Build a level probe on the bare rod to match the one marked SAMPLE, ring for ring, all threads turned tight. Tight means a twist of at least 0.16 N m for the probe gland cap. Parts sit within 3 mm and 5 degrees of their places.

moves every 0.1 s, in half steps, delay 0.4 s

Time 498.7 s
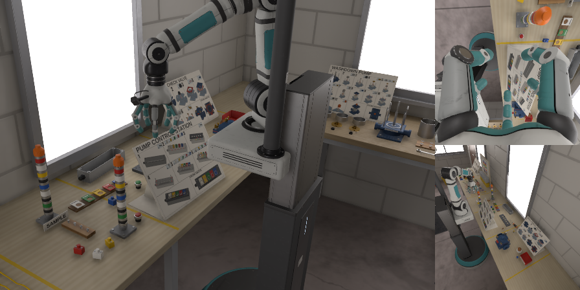C526 R457640569499600500494500600089t500447646i550484646m531542646r469543647l450484646e544536606

hold
hold
hold
hold
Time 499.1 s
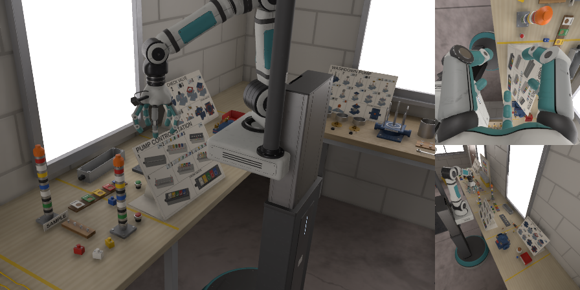C526 R457640569500600500494500600090t500447646i550484646m531543646r469543647l449484646e543536606

hold
hold
hold
hold
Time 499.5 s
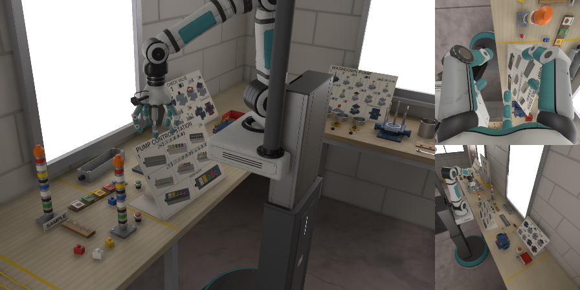C526 R457640569500600500494500600090t500447646i550484646m531543646r469543647l449484646e543536606

hold
hold
hold
hold
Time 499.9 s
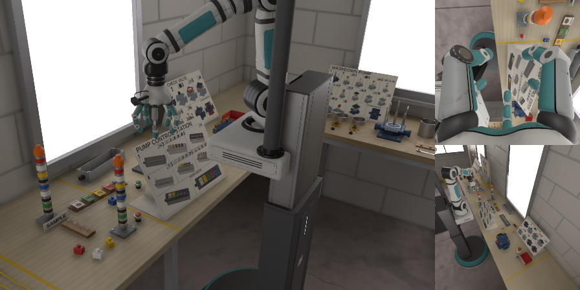C526 R457640569500600500494500600090t500447646i550484646m531543646r469543647l449484646e543536606

done
